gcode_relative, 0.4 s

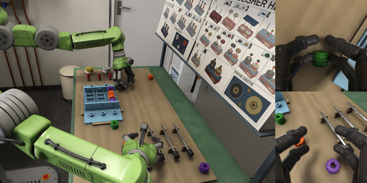R 596 -300 97, 39 77 -50, 90 -44 2, 44, tips 18 -30 146, 18 30 146, -18 30 147, -18 -30 147. L 628 146 44, 19 -34 -92, -87 -50 0, 7, tips 18 13 144, 18 -11 144, -18 -21 146, -18 20 146. Base. Camera 424 -713 582, 25 80 -54, 97 -24 9

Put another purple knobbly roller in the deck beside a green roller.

T1 G91 G1 X6.6 Y-36.3 Z-9.1 A4.6 B-1.3 C-2.7 S44.1
T2 G91 G1 X-0.3 Y-1.1 Z13.0 A-3.6 B-2.0 C-1.8 S7.6
